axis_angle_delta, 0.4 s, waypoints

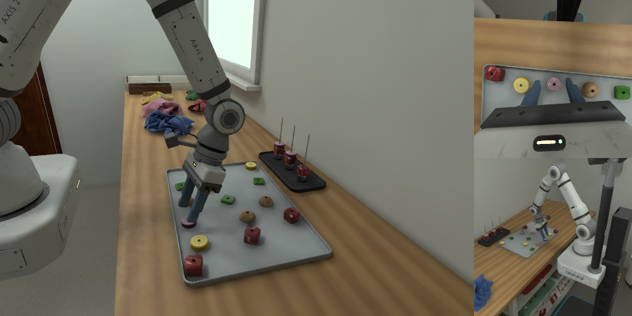R 414 -62 47, -37 -5 -93, -15 99 0, 50. Base. Camera 334 -575 412, 31 85 -42, 94 -33 4

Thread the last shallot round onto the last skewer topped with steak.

position: 0.1 0.0 -2.5; rotation: 0.06 0.94 0.35 0.1
